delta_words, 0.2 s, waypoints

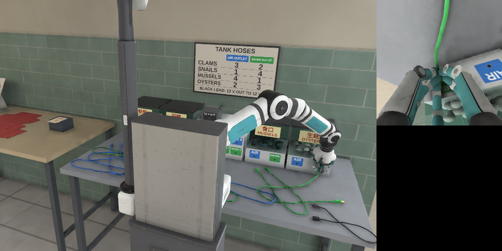R 692 696 1344, 15 91 40, 3 -41 91, 12, tips 0 -16 148, 14 -7 147, 12 7 144, -11 5 145, -1 -5 141. Base. Camera 751, 1 34 94, 100 -2 0

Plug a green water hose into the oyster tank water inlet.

R right 3 up 3 away 8 tipaway 1 tipright 1 close 12t500509496i492505495m492500498r507500498l497504502 B500500500
